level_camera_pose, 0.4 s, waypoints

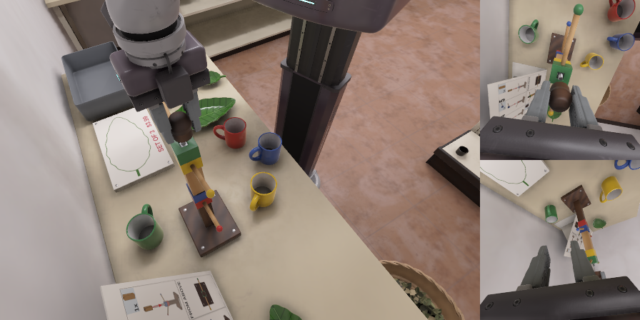R -229 326 562, 5 71 -70, 100 -1 7, 35. L -95 285 257, -1 100 0, 85 1 52, 33. Base. Camera 694, -2 82 56, 100 2 0
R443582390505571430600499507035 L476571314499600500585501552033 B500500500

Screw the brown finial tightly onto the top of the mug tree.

L475575316499600500585501552000
